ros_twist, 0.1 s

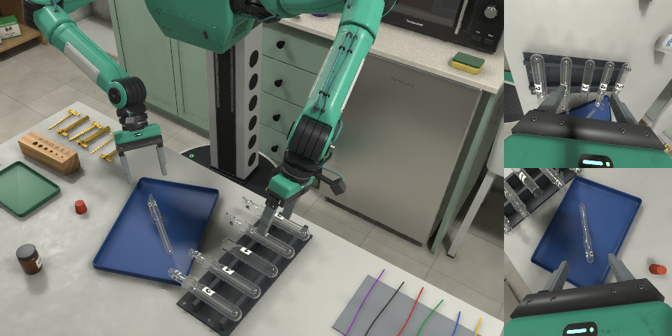R 617 219 903, 30 40 -87, 81 -59 0, 77. L 627 595 959, 30 -15 -94, 95 -8 31, 88. Camera 1293 926 1764, -65 -38 -66, -52 85 1

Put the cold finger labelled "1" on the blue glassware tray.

right_twist: {linear: {x: -0.011, y: -0.017, z: 0.100}, angular: {x: 0.00, y: 0.00, z: 0.00}}
right_gripper: {position: 0.088}
left_twist: {linear: {x: 0.000, y: 0.000, z: 0.000}, angular: {x: 0.00, y: 0.00, z: 0.00}}
left_gripper: {position: 0.088}
